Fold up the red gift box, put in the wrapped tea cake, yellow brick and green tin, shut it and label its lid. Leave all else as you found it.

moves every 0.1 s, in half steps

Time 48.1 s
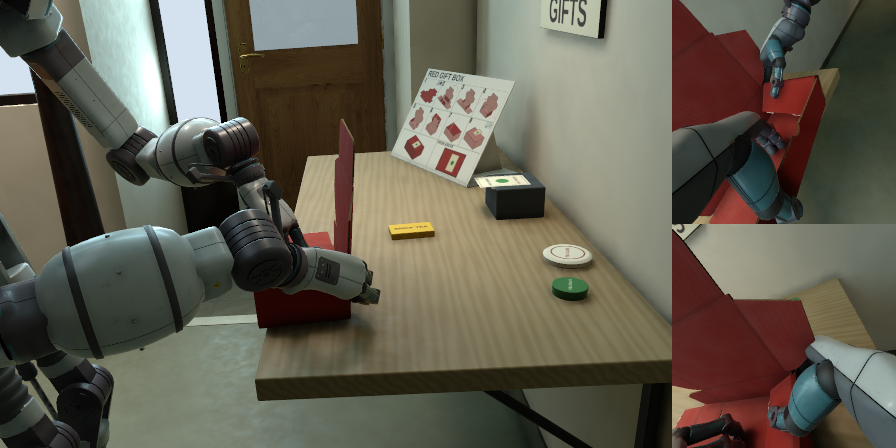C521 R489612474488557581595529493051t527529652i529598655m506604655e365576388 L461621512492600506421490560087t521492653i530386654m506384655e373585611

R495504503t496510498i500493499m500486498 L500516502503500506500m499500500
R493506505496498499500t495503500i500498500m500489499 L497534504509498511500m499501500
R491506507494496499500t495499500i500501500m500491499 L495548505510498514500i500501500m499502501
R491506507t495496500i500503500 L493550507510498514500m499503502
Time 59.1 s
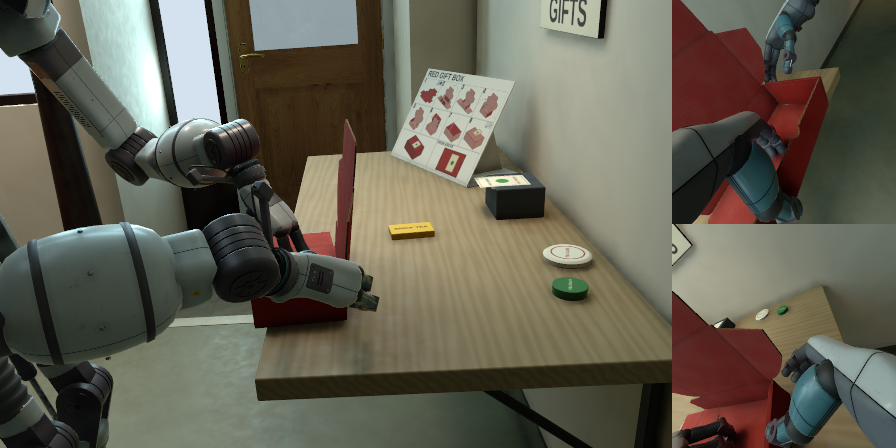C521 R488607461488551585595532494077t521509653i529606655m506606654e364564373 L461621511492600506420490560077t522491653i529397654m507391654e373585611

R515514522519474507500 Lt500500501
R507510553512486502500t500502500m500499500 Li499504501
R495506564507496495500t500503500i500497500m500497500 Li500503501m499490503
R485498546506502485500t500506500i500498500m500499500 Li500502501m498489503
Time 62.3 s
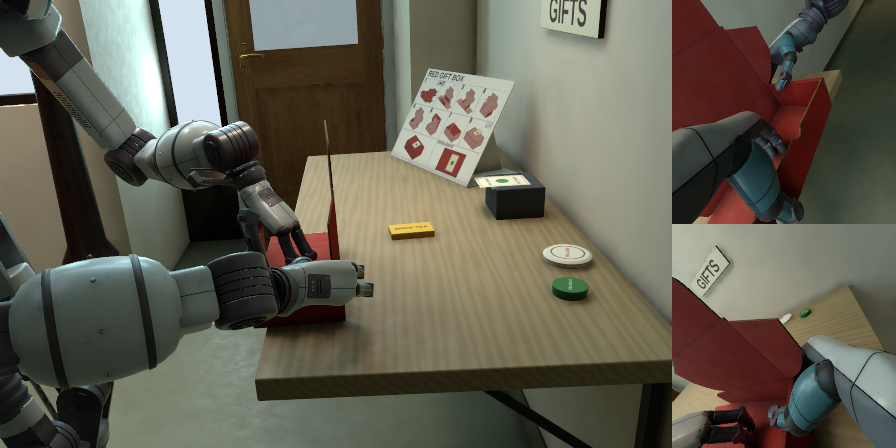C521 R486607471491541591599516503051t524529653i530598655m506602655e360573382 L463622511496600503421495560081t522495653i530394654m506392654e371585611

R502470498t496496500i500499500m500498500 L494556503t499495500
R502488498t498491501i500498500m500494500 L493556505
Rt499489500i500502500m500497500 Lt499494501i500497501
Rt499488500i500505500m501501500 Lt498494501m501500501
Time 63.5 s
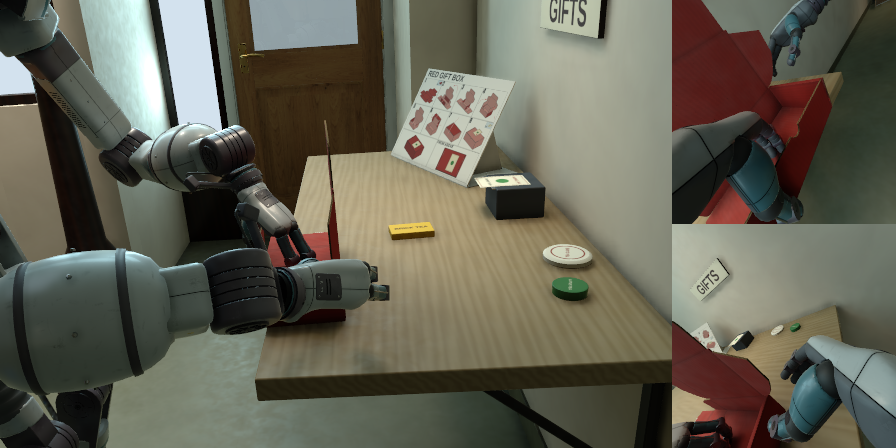C521 R491601450492550586599510503064t521517653i530599655m506603654e361567376 L462622511499600500420499560080t522493653i530394654m506392654e369586612

R554474447466492483500i500498500m500499500 Li501494501m500500502
R562474472466486485500t501515499i500491499m500494500 Lt497492500
R567480497469482490500t500501500i500497500m500497500 Lt497492501i501493501
R572480522473478492500t500501500i500498500m500496500 Lm500501502
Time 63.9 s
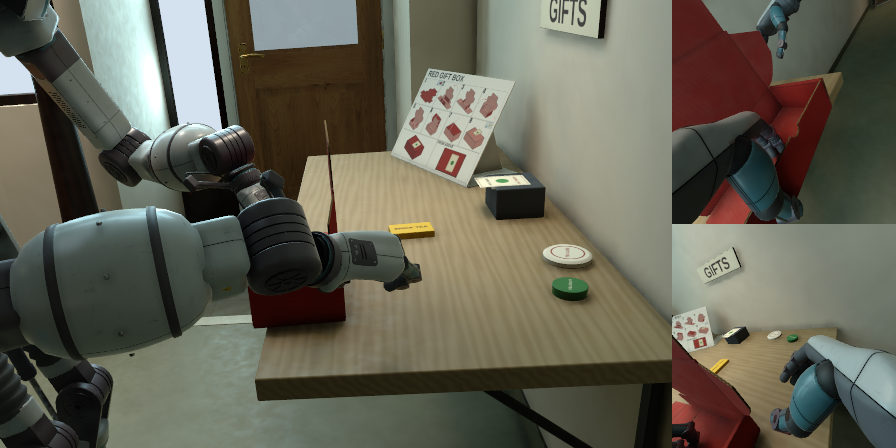C521 R503596446490569572599501512052t521524653i530593654m506599654e372560374 L462622511499600500420500560079t522492653i529394655m506392654e368586612

R563486541478478495500m500496500
R532496561496486497500t500499500 Lt497492500
R493510568512496502500m500496500 Li501492500
R457520545516500504500t501510499i500493499 Lt496492500
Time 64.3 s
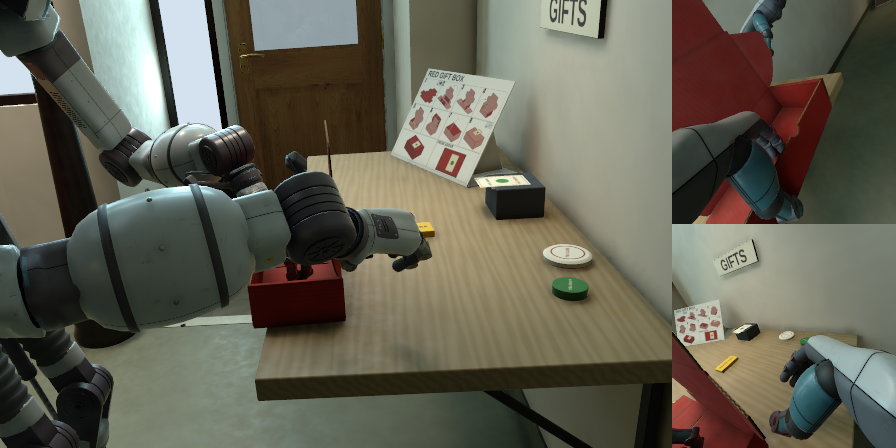C521 R507595456485570569598500521051t521523653i530593654m506595654e383561380 L462622511499600499420500560079t522492654i529394655m506392654e368586612

R441516518514500504500t501513499i500491499 Li502492500
R436514511514500502500t500499500i500501500m500498500 Li502492500
R441516518514500504500t499492501e444512482
R466514515t500488502i500505501 Li502491500
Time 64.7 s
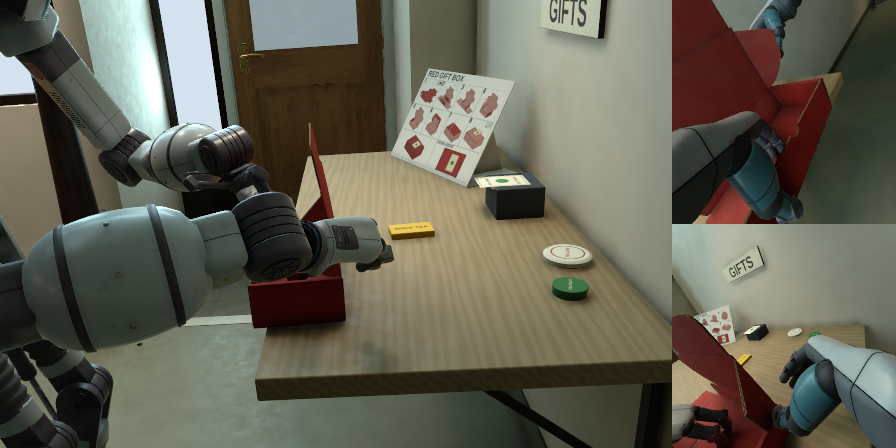C521 R492596461484563576598500521043t521529652i530592654m506592654e371564377 L462622511500600500420500560079t522492654i529393655m506391654e368586612

R491510505504500503500t500489501 Li502491499
Rt501491501 Lt496493499m500502502
hold
Li502490499
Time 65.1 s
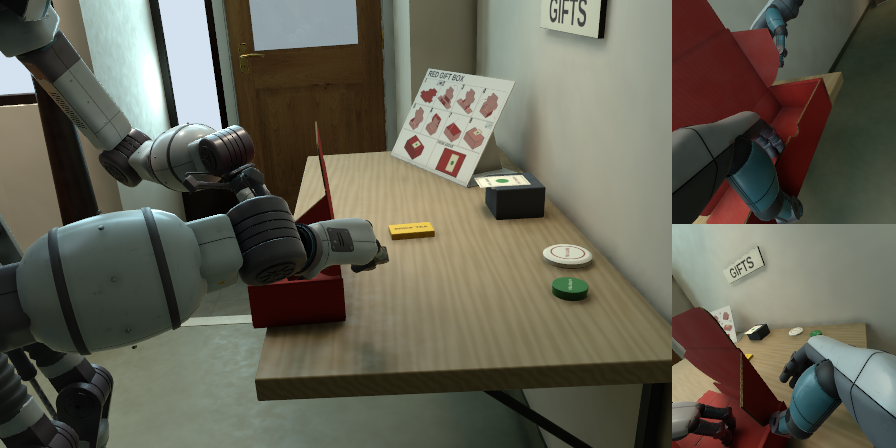C521 R492596461484563576598500521051t521521654i530592655m506592654e370564376 L462622511500600500420500560079t522492653i530394654m506392654e368586612

R504506503t501500500i500499500 Li502490500
R497498520504500503500t501501500m499501501 Lt496492500m500502503
R488490543508500503500t501508499i500496499m500499500
R488480559510500503500t502518497i500490498m500495499
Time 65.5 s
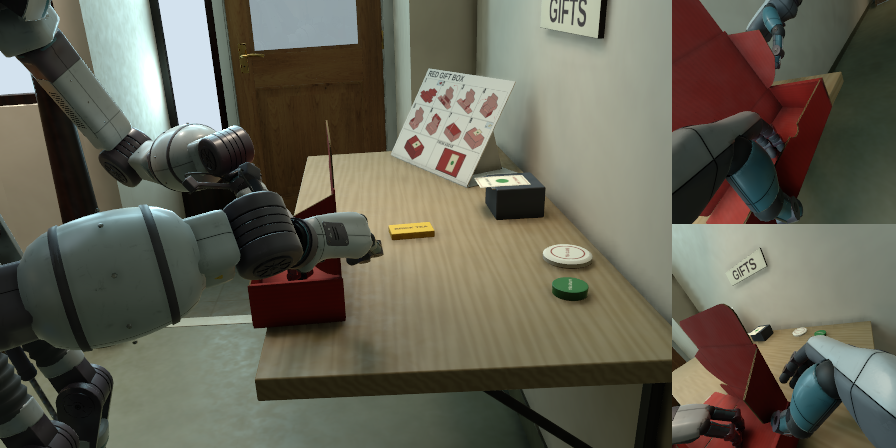C521 R489594467483560578598500521045t519526653i530589654m506592654e370565377 L462622511500600500420500560080t521492653i530392655m506392654e368586612

R495476562508500503500t504525495i500485497m500492498
R506474559506500501500t505528493i500481496m500491498
R510472560t509532491i500476494m500492498 Lt496491500
R514474557t510534490i501475494m501489498 Li502492500
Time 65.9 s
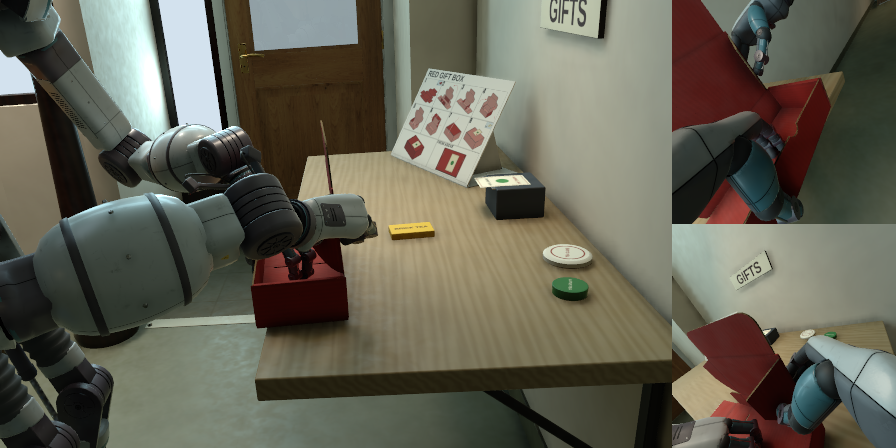C521 R490589478484557580598500520015t519546649i529578652m506583652e371567380 L463623511501600500420501560082t522492653i530388655m505393654e368586612

R517480551t508528491i501478494m500490498
R518496531t502513496i500485496m500492499 Lt495491500i501497500m501501503
Rt503511496i500487496 Li501499500
R501502504t503505499i500495499m500499500 Li501501500m503501503
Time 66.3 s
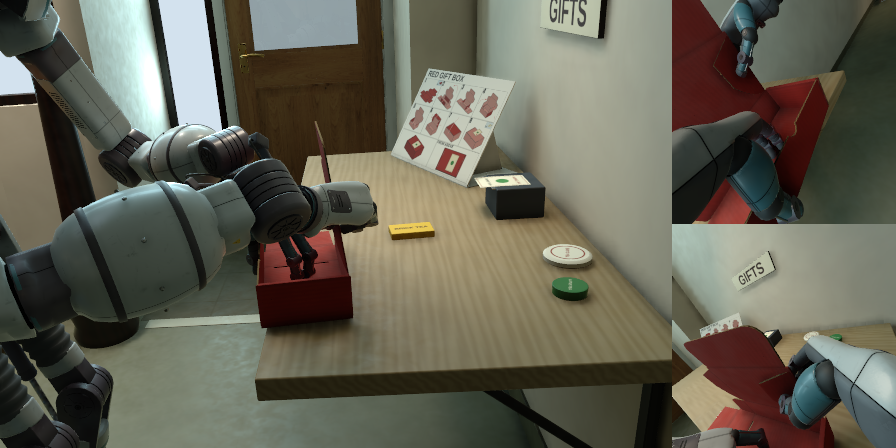C521 R492587481484557580598500520004t518551648i529574652m506575651e375568383 L463623511501600501419500559082t523492653i530387655m504393654e368586612

R495502493t502503499i500499499 Li501502500
R495502481m500501499 Lt494491500i501503500
R496504471t501502499i500499499m500500499 Li500504500m504501503
R500504454m500500499 Lt493492499i500506500
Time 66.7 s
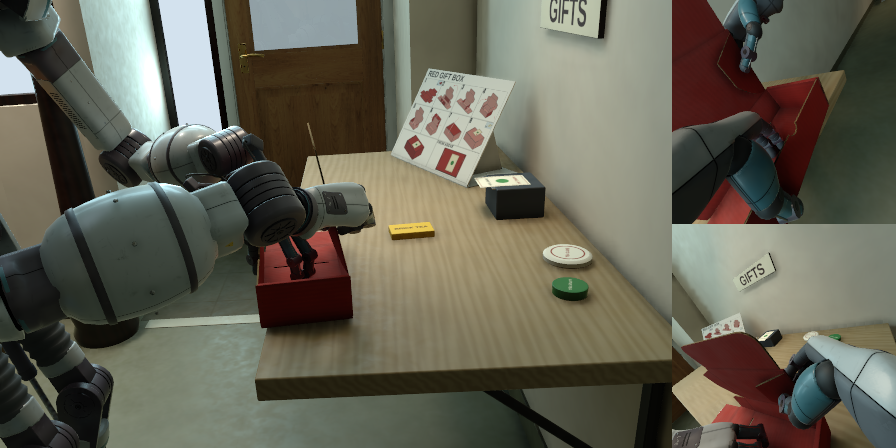C521 R490587479483557580598500521007t519550648i529577652m506578652e373567381 L463623511500600501419500559082t523491654i531386654m505392654e368586612

R504506440i500497499m500498500 Li499507501m504501504
R499506423500500502500t501499499i500499499m501501499 Li499509501
R488506413t500495499i500503499m501505499 Lt492492500i499510501
R487506434t501482504i500512501m500512502 Li499510500
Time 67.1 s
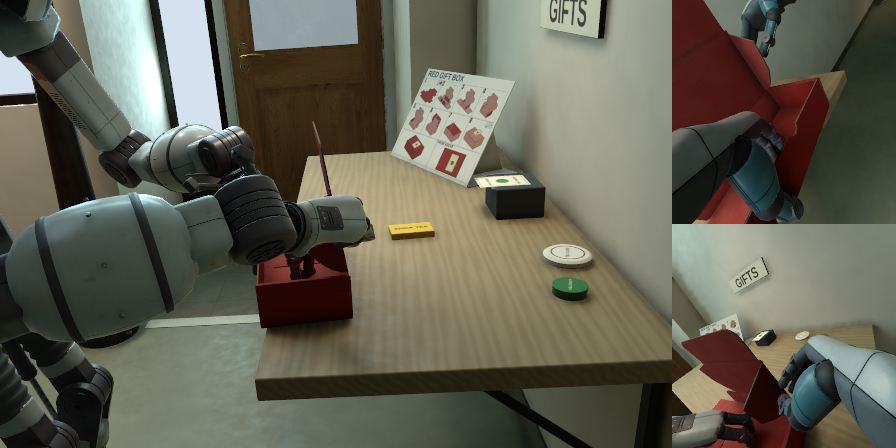C521 R488587463483557580598500520014t519547647i529579651m507582651e368564375 L463623511501600501419500558082t523492653i531387654m505393654e368586611

R496504469t501476505i501518502m499514503 Li499511500
Rt502479504i501513502m499510502 Lt492491499i499511500m505500504
Rt501487502i500506501m500506501
Rt501493501i500501501 Lt491491499i499509501
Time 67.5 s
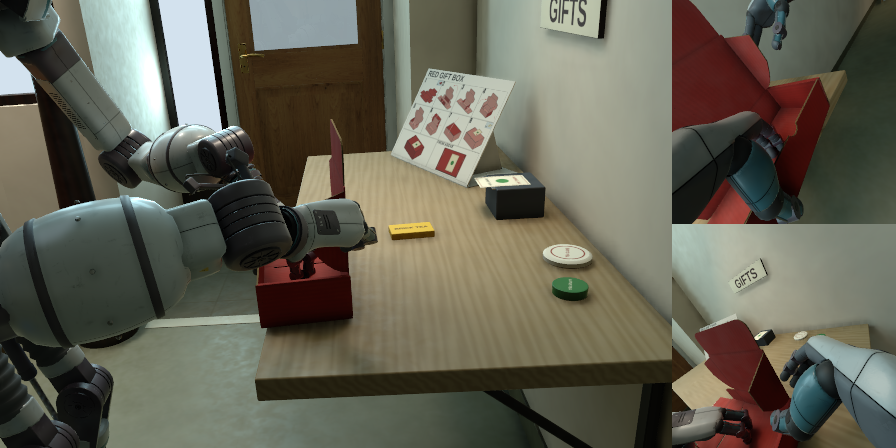C521 R487587462483557580598500521050t521524652i530595654m506594654e366563374 L463623511501600501419500558080t522492653i530391654m505392654e368586611

hold
R506506497 Li499509501
R506506497
R506506497 Lm505499503
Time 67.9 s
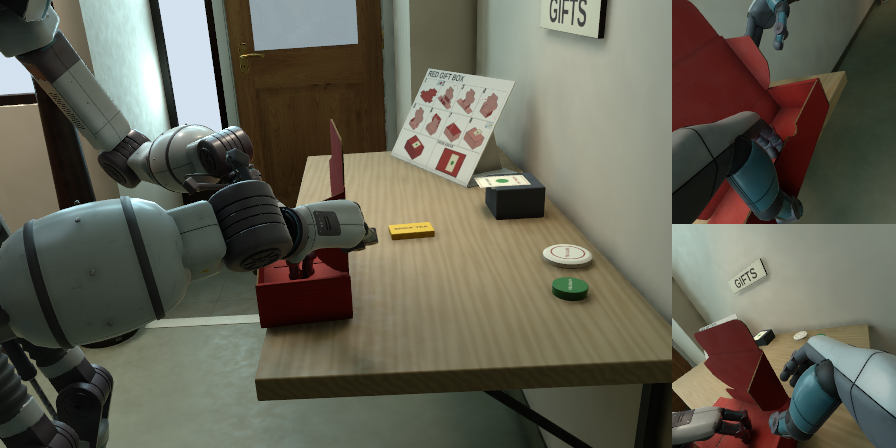C521 R488587461483557580598500521054t521521653i530595655m506596654e366563374 L463622511501600500419501558079t522492653i529392655m507393655e368586611

Ri500501500
Lm503498503
hold
R491504491t500497500i500502500m500503500 L493540505t491494500i501506500m502495503
R458500466498500500500t500495500i500504500m500504500e453476461 L493512505t491497500i501502500m502491503
R432498454491498495500t500497500i500502500m500502500 L492474503t491495500i501505500m502493503
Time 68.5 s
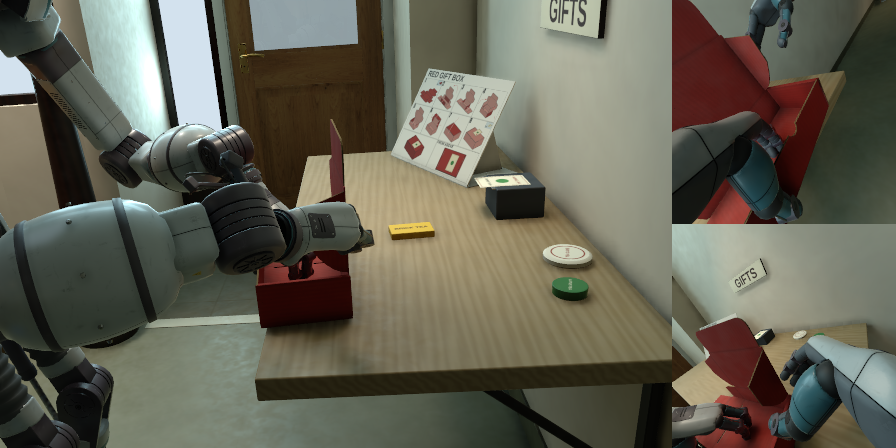C521 R486587460483557580598500521058t521519653i530597655m506597654e363562370 L463622511500600501419500559079t521491654i529392655m507392655e368586612

R425494473480494487500t500495500i500504500m500504500 L494434501t492500499i500496500m501491502
R431496500470492484500t500498500i500502500m500502500 L496402499505502509500t500507500i500490500m499494499
R437500517466490483500t500495500i500505500m500505500 L495400509497494508500t506511500i500489500m497498498
R441504520466490483500t500499500i500502500m500502500 L491422519489488507500t508509500m497501498
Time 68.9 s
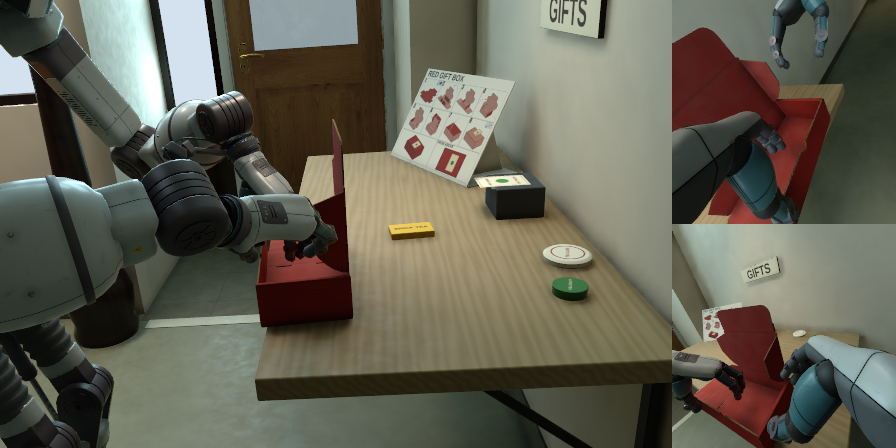C521 R470586456487573567596494526067t521514653i530602655m506602654e353552360 L461605512494600503419494558092t516496653i530386655m507382656e376583612

R441504518466490483500t500496500i500504500m500504500 L492458529481480507500
R442504522466490483500t500498500i500501500m500501500 L492488531477474507500t503500500i500502500m500499499
R451508532466490483500t500495500i500504500m500504500 L491500533473472504500m500502500
R463514547468490483500t501498500i500502500m500502500 L493502535473472504500t500496500i500501500m500501499
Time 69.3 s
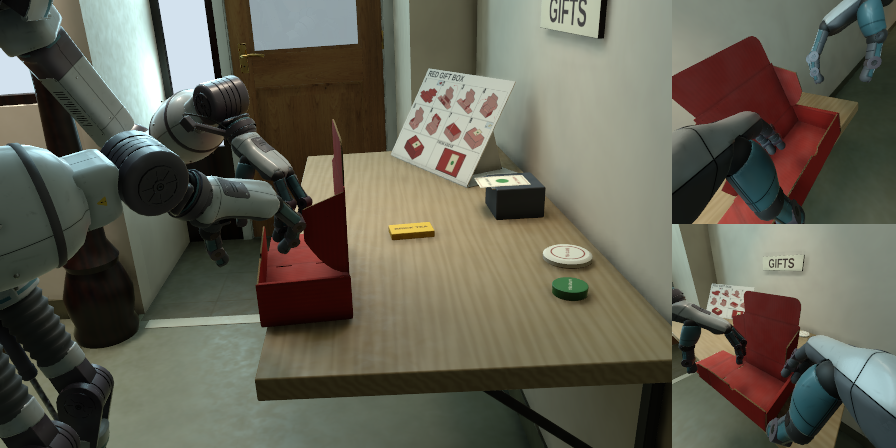C521 R459587460494588546593489535074t521511653i530605655m506605654e349547356 L460598517492599486411499545095t521499653i530385655m506383655e367584616

R479524564466490483500t501496500i500504500m500505500 L495504536473472504500t500499500i500499500m500500499
R491528576466490483500t500499500i500501500m500502500 L495504536475472505500m500500499
R499532583466490481500t500496500i500504500m500504500 L493504533475472505500i500501500m500502501
R499536581466492481500t500493500i500507500m500506500 L493502535473472504500t500498500m500503501
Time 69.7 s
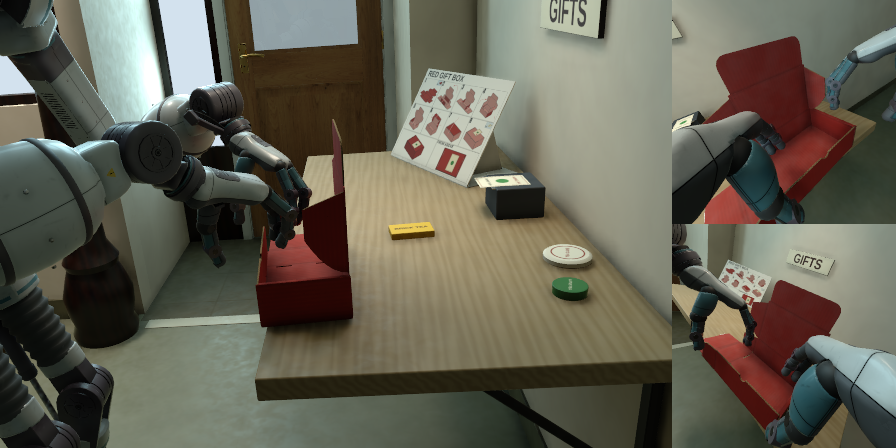C521 R457592473503597524589486544081t521508653i530608655m506609654e355559366 L459598524494594466404503526093t521498653i530385655m506384654e353587618

R499552577468492483500t500490500i500510500m500509500 L491504535473472502500t500499500i500499500m500501500
R502568561476494486500t500491500i500508500m500508500 L492506539473472502500t500490501i500504501m500503500
R505586535487496492500t500495500 L494512542473472504500t500499500i500501500m500502500
R506594513494498497500 L496514546473472504500t500498500
